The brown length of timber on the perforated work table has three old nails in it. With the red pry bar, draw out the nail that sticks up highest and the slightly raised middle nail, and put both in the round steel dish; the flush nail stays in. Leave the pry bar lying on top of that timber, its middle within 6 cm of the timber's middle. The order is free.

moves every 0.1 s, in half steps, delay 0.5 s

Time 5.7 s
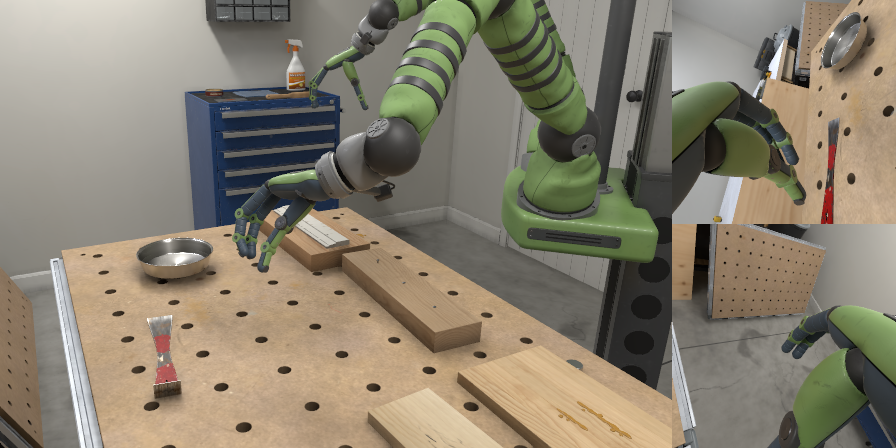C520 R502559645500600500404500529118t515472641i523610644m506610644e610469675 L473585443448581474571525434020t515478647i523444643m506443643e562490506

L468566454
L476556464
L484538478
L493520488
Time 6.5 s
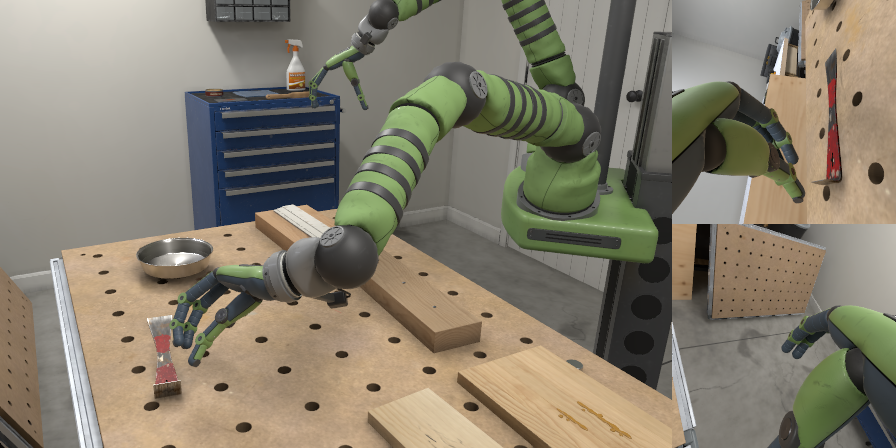C520 R502559645500600500404500529118t515472641i523610644m506610644e611469675 L455608418437573472563527427019t515476646i523442644m506442644e549534486

hold
L503494503
L503492503
hold
hold
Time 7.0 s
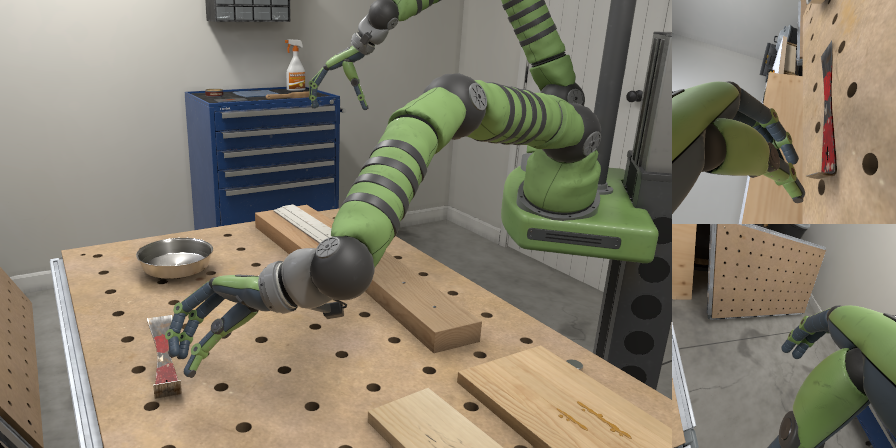C520 R502559645500600500404500529118t515472641i523610644m506610644e610469675 L454609417437572472563526427019t515476646i523442644m506442644e549535485

hold
L490516502507498495500
L475534501514496491500
L466548500517494487500
L466550500516494490500
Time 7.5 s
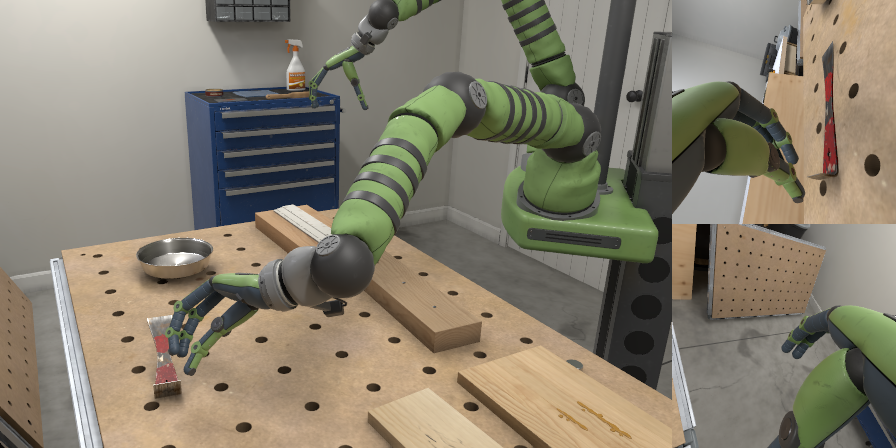C520 R502559645500600500404500529118t515472641i523610644m506610644e610469675 L454609417437572471563526427019t515476646i523442644m506442644e549535486

L477544500510496492500
L484536502
L494520500502498499500
hold
hold
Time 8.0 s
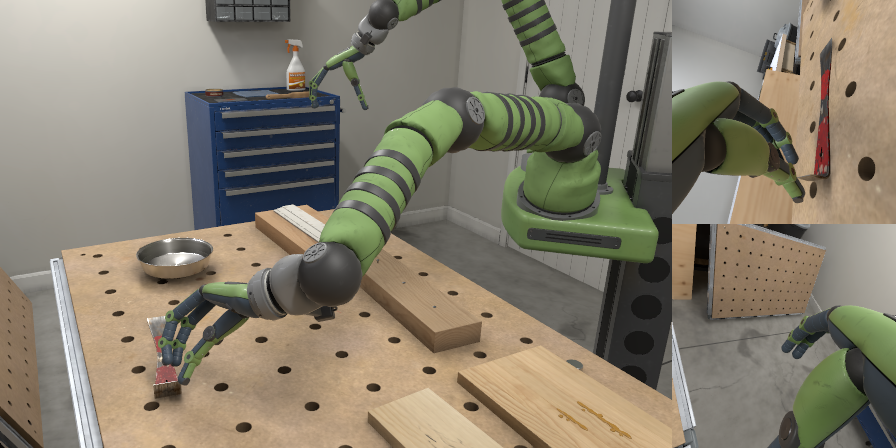C520 R502559645500600500404500529118t515472641i523610644m506610644e610469675 L450615417442577476566528430019t515476646i523442644m506442644e548546483

hold
Lt501500500i500505500
hold
Li500505500
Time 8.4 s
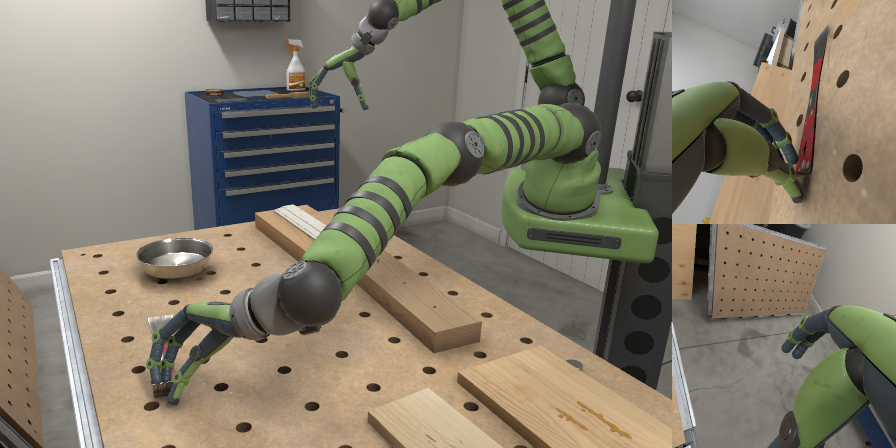C520 R502559645500600500404500529118t515472641i523610644m506610644e611469675 L447621417444580477568528432019t514476646i523442644m506442644e549554482

Li500505500
Li500505500
Li500505500
Li500505500
Lt501495500i500503499m500502499
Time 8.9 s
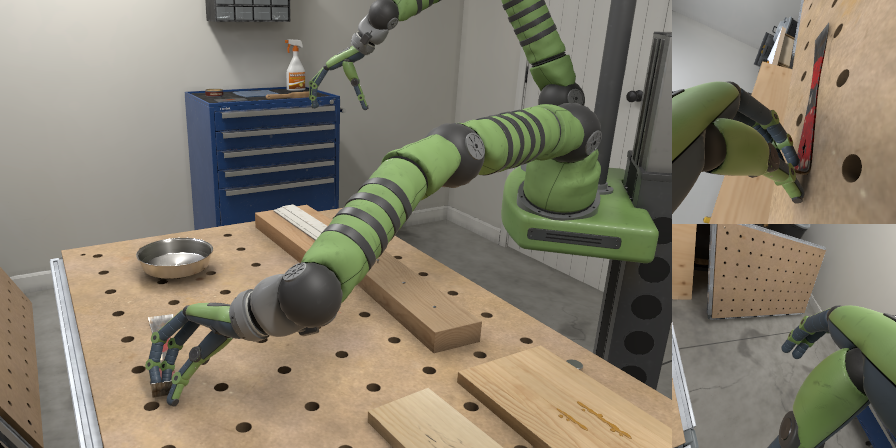C520 R502559645500600500404500529118t515472641i523610644m506610644e610469675 L447621417444580477568529433018t514476646i523445644m506441644e549554482

Lt501493500i499503498m500503499
hold
L502488506496500495500
L502460512491498486500
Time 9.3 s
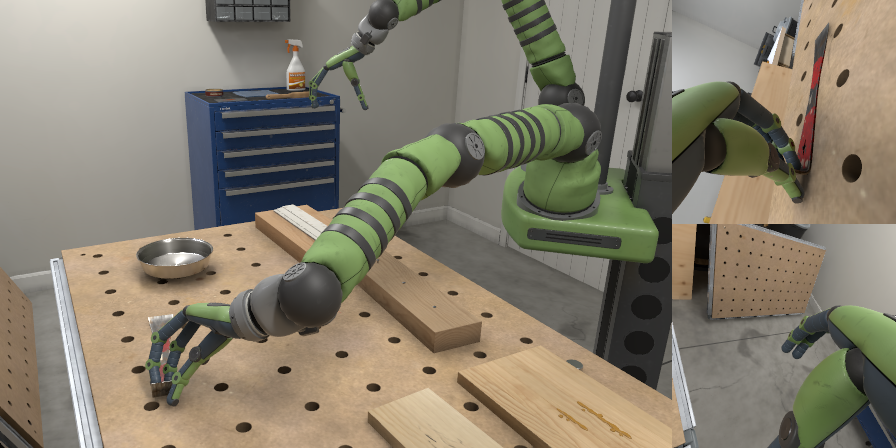C520 R502559646500600500404500529118t515472641i523610644m506610644e610469675 L447621417444580477568529433014t514476646i523452644m506441644e549554482

L505436524485492478500
L513420540483484472500t501494500i499505498m500503499e453362587
L524424555485476471500t501493500i499505498e458348607
L538436569486468473500t501493500i500505499m500503500e469346620
L548450578490462478500t500493500i499505499m500503500e488352619
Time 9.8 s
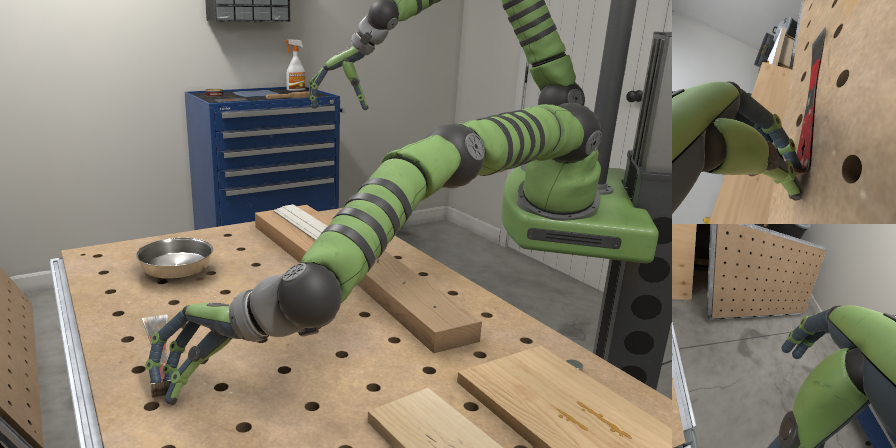C520 R502559645500600500404500529118t515472641i523610644m506610644e610469675 L447620417445580477568527432010t514472646i523451644m506443644e548552483

R504498500 L552470579495462487500t500499499i501500501m500502501e502376604
L540484556497474492500t500498499m500504501
Lm500504501
L509498507499496498500t500495499i500501500m500505500
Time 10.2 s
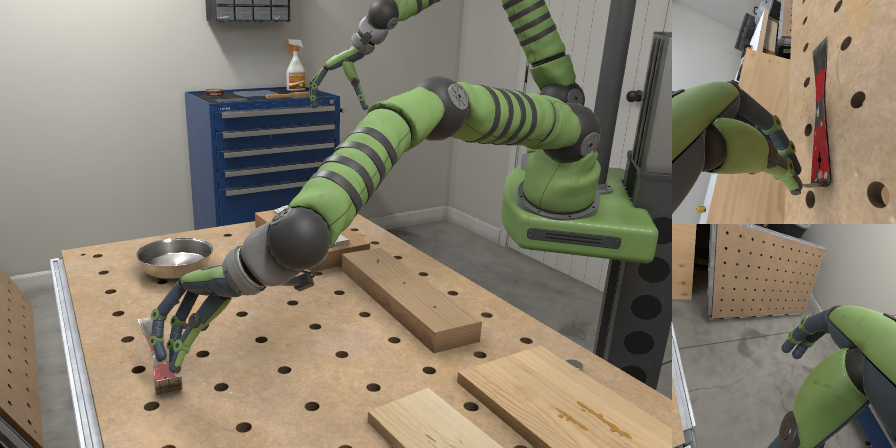C520 R502559646500600500404500529118t515472641i523610644m506610644e610469675 L450609423460585465577511437002t515467647i522455642m506446643e541527499

Lt500498500i499502499m500501499
Lt501485499i497509496m500504498
Lt501491500i498506498m500503499
L499500498503494503500t501497500i499503499m500501500
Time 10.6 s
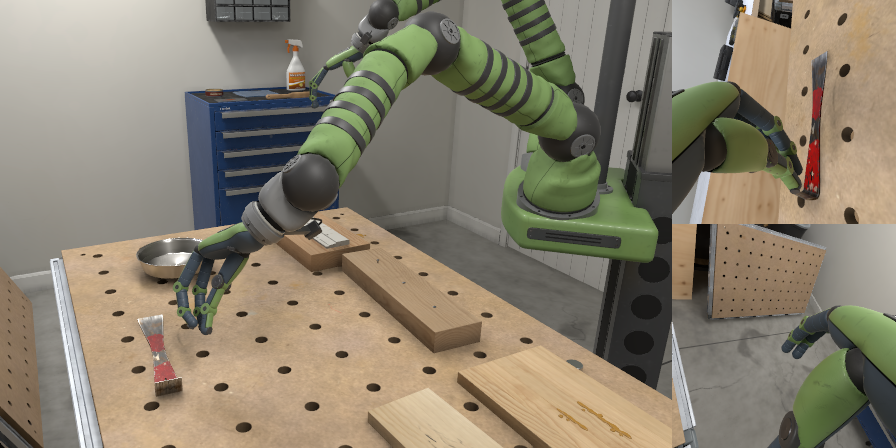C520 R503559646500600500404500529118t515472641i523610644m506610644e611469675 L458604434474586456588503453000t515466646i523455644m506450644e542510512

L491506493510480505500
L485510488516468509500
L480512486521462509500i500503499
L482514485521460511500
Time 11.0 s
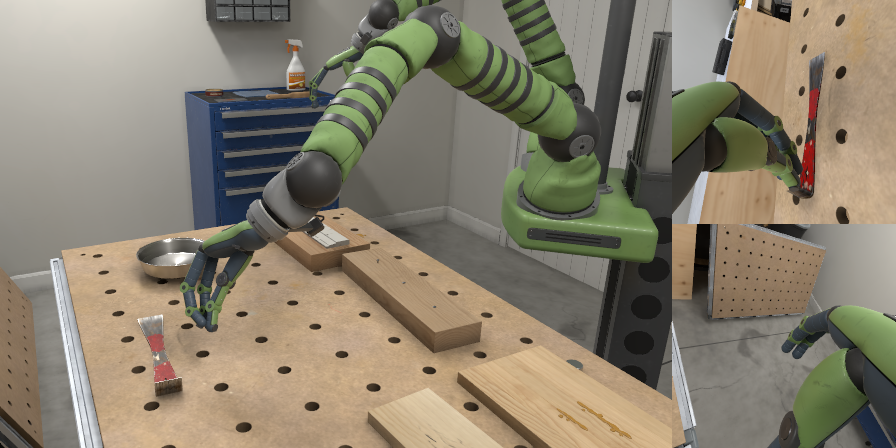C520 R503559645500600500404500529118t515472641i523610644m506610644e611469675 L458605434475586456589502454000t514462646i523455644m506453643e542510512

L479512484521460511500i500502499
L480514486521460511500
L480514486521460511500
L479512484521460511500
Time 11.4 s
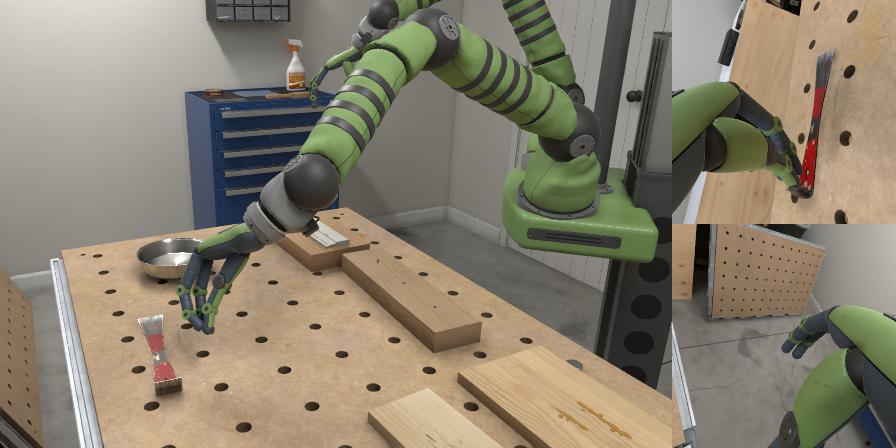C520 R503559646500600500404500529118t515472641i523610644m506610644e611469675 L456606433477588458593507465000t514464646i523455644m506453644e541512512

L481514483521460511500
L479514484521460511500
L482514485521460511500
L480514486521460511500
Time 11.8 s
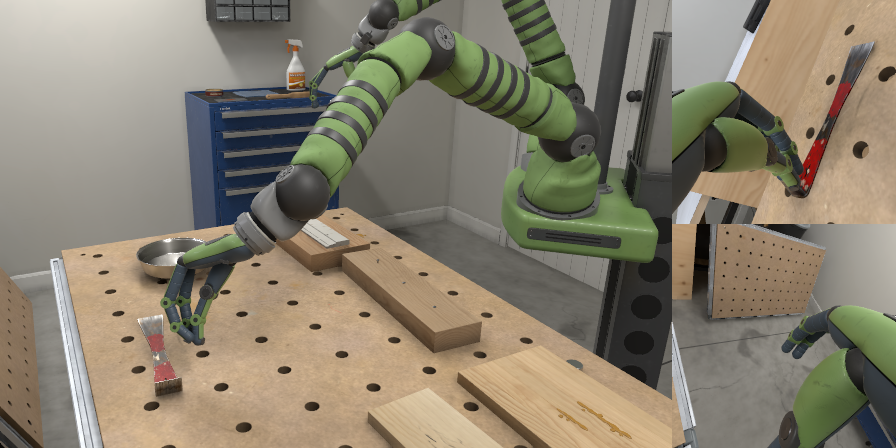C520 R503559645500600500404500529118t515472641i523610644m506610644e611469675 L453609431481592465598516489000t514464646i524455644m506453644e539516511

L482512485519460512500
L481514483519460512500
L482516485521460511500
L484518485519464510500
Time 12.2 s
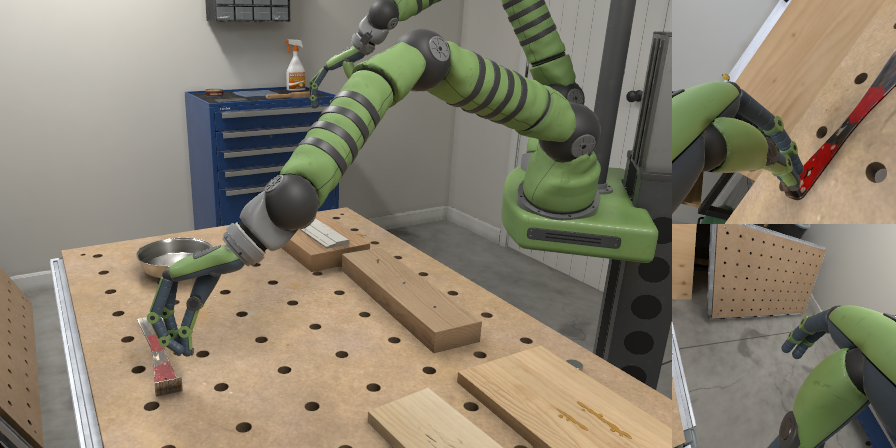C520 R503559645500600500404500529118t515472641i523610644m506610644e611469675 L449612428482595473596522515000t514464646i524455644m506453644e537521510

L488524490515472507500
L492520495508480505500
L497512499
L501504502501496502500
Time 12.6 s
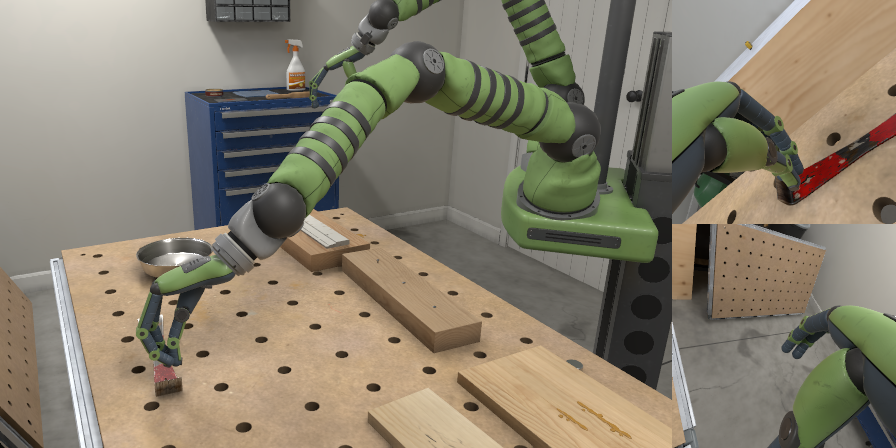C520 R503559646500600500404500529118t515472641i523610644m506610644e611469675 L445615426482596480588525540000t514464646i524455644m506453644e535527509

hold
L503496501
hold
L503496501
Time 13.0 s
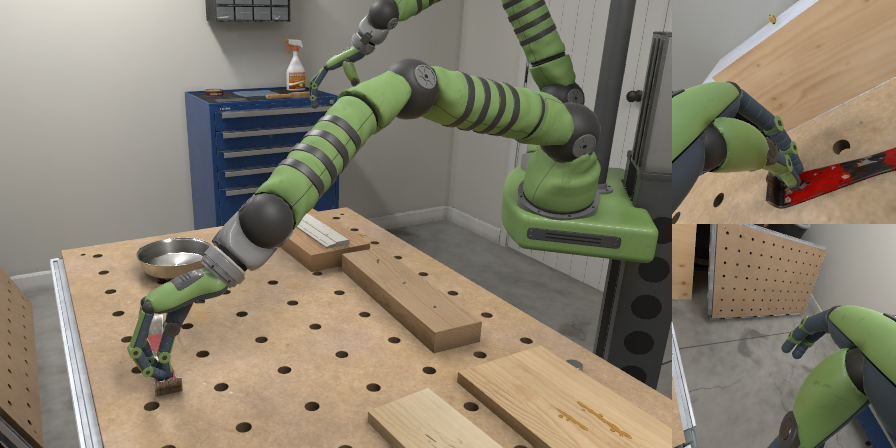C520 R503559645500600500404500529118t515472641i523610644m506610644e611469675 L443620424481597485580524555000t514464646i524455644m506453644e533533510

hold
L503498501i499503499
L503500501
L503502501
L503502503
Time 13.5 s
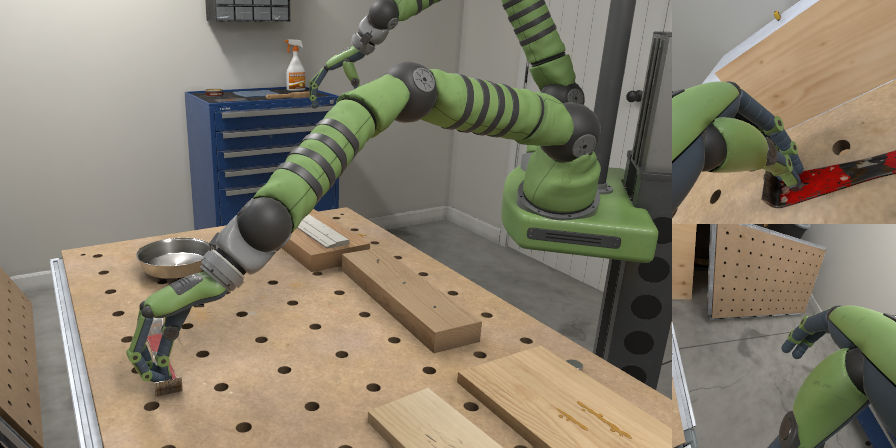C520 R503559646500600500404500529118t515472641i523610644m506610644e611469675 L443620424480597486579524556000t514464646i524455644m506453644e533533510

hold
L505500502
L511500507500496500500i499502499
L519502510500492500500
L530500519500488500500t501493499i498505498m500502499
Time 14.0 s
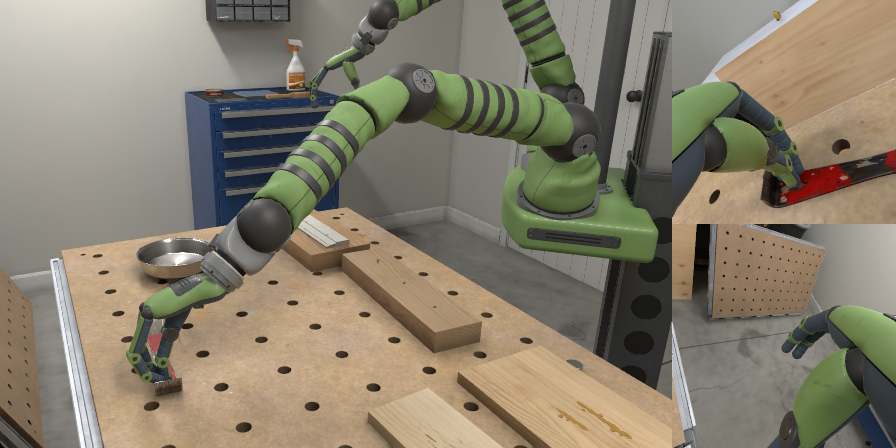C520 R503559645500600500404500529118t515472641i523610644m506610644e611469675 L443621424480597486579524556000t514464646i524455644m506453644e533533509

L541502525500484500500t501489498i498508496m500504498
L552502532500478500500t501487498i498509496
L560500536500474500500t500496499i499504498m500502499
L566500540502472499500t500500499i499500500m499502500
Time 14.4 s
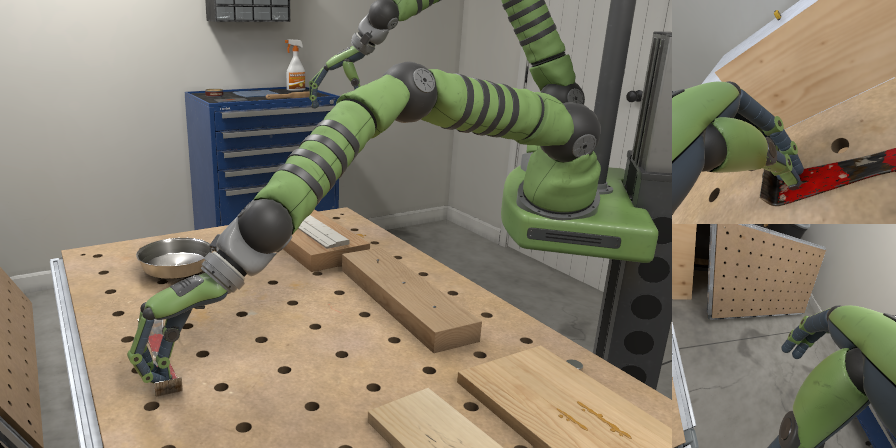C520 R503559645500600500404500529118t515472641i523610644m506610644e611469675 L443621425480597485579524557000t515463646i524455644m506453644e533533510

L571500542502472499500i499500500
L573502543500472500500i500501500
L573502541499472498500i500502499
L568502541499474498500m500501499
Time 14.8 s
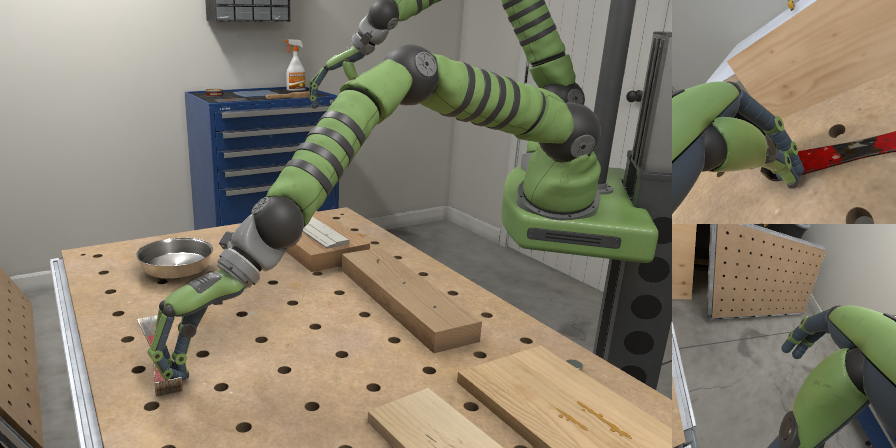C520 R503559645500600500404500529118t515472641i523610644m506610644e611469675 L451621429482597483571525566000t514462645i524456644m507453643e533524516

L565502538499476498500t500497499i499504498m500503499
L557502534500480500500t500499500i499503499m500502499
L547504530500484500500t500497499i499504498m500504499
L535504521500488500500t500499500i499503499m500503499
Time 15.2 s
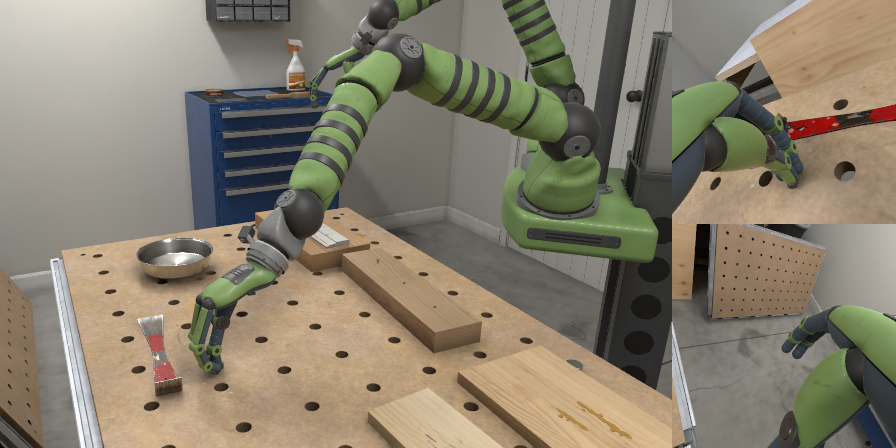C520 R503559646500600500404500529118t515472641i523610644m506610644e611469675 L461622435484597482561524575000t514461645i524453645m506453644e530522529

L526504514499492498500t500496499i499505498m500504499
L516502509t500497499i499504498
Lt500499500i499503499m500503499
Lt499504500i499500500m500502499
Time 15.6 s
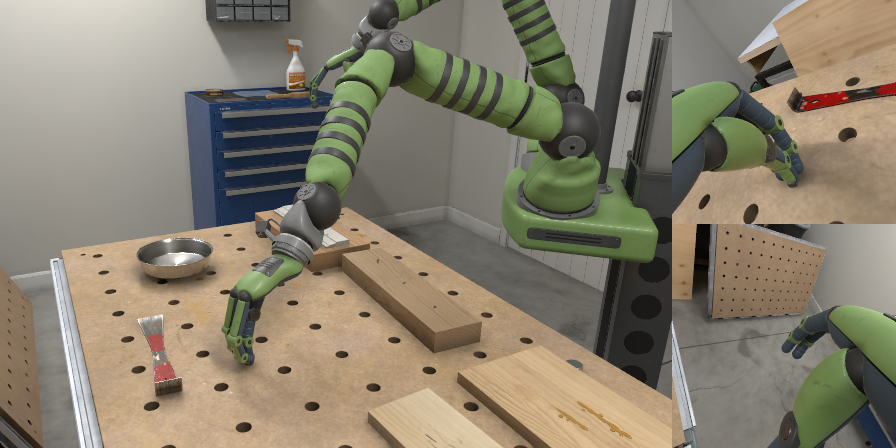C520 R503559645500600500404500529118t515472641i523610644m506610644e611469675 L471622441487597479550525583000t514461645i524454644m506452644e528522543

hold
Lt500495499i498505498m500504498
Lt501489498i498508496m500505497
Lt501492498i498507497m500505498
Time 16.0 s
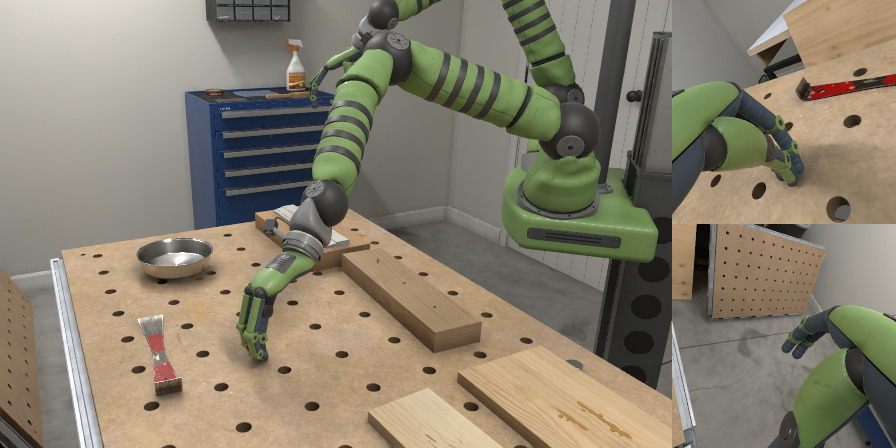C520 R503559646500600500404500529118t515472641i523610644m506610644e611469675 L475622443488597478546525585000t515460645i525454644m506453645e527522549

Lt500502500i500501500m500502500
Lt500505499i500499500m499501500
Li500499500m499501500
hold
Lt500502499i499502499m500502499
Li499503499
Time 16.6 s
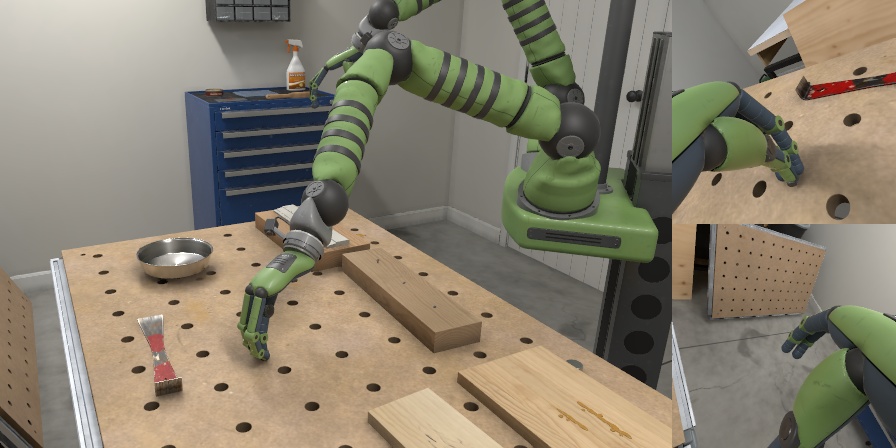C520 R503559646500600500404500529118t515472641i523610644m506610644e611469675 L475622443488597478546525585000t515460645i525454644m506453645e528522549

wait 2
Lt500504500i500501500
Lm500501500
Lt500503499
Lt500501499i499503499m500502499
Lt500502499i499502499
Lt500505499i499501499m500501499
hold
Lt500503499i499502499m500502499
